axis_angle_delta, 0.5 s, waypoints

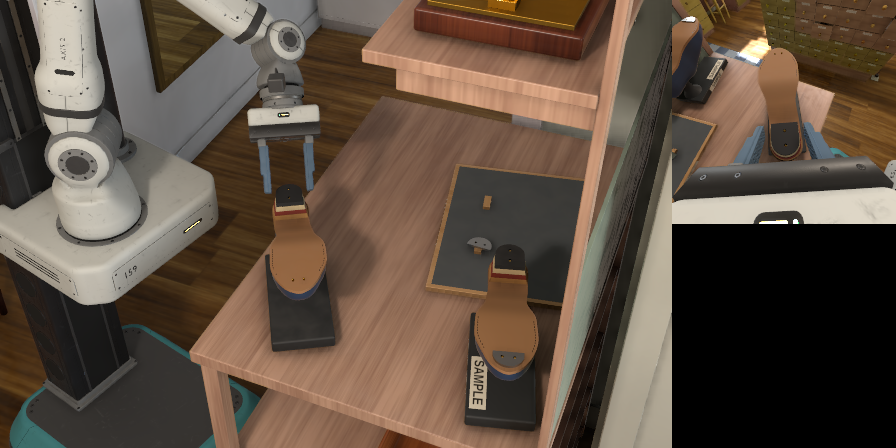R 436 103 174, 48 -52 -71, -73 -69 1, 55. Camera 1234 -748 1073, -49 59 -65, 79 62 -3

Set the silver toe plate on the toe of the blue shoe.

position: 5.3 4.7 2.4; rotation: 0.19 -0.31 0.93 10.2
